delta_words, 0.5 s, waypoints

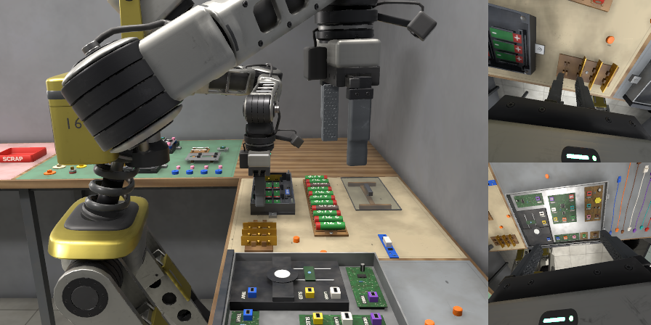R 114 134 548, 0 100 0, 7 0 -100, 110. L 26 373 1001, -1 100 1, -6 1 -100, 24. Base. Camera 449, -1 27 96, 100 3 0

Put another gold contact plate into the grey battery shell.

R right 0 L left 4 down 14 near 26 tipaway 0 B500500500
